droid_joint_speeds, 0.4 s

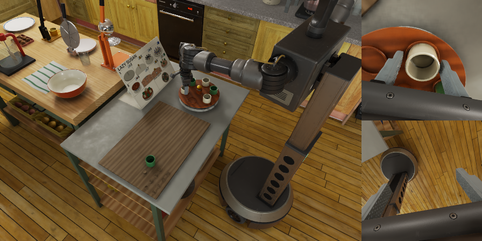R joints 3 136 19 129 -69 46 145, 324 -417 500, 0 0 -100, 0 -100 0, 110. L joints 82 10 -112 59 -66 5 14, 611 162 77, 0 0 -100, 80 -60 0, 62. Torso joints 873. Base. Camera -201 1068 1138, 46 -49 -75, -73 -68 0

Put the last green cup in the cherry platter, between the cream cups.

[0.00, 0.01, 0.01, 0.00, 0.00, 0.00, 0.01, 0.00, 0.19, 0.27, 0.13, 0.46, -0.19, -0.05, 0.15, 0.41, 0.000, 0.000, 0.000, 0.000]
